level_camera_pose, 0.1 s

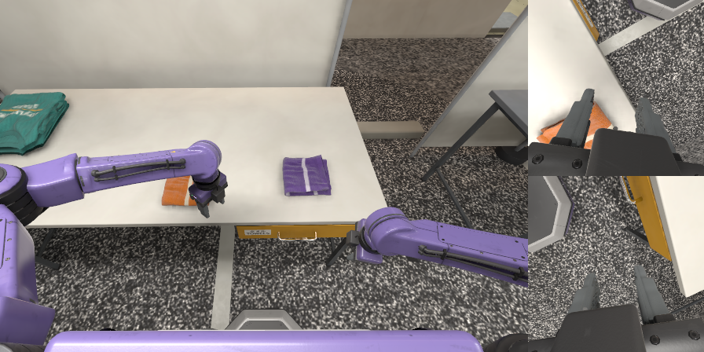R 249 631 207, 1 99 17, 22 -17 96, 44. L -155 617 330, -6 100 -5, -61 -8 -79, 53. Base. Head 0 54. Camera 1523, 0 81 58, 100 0 0
R562658302501599517522483596044 L461654333494600495439492421053 B500500500 E500500

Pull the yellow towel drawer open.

R556664302501596528516472595044 L456655335495600495448493415053
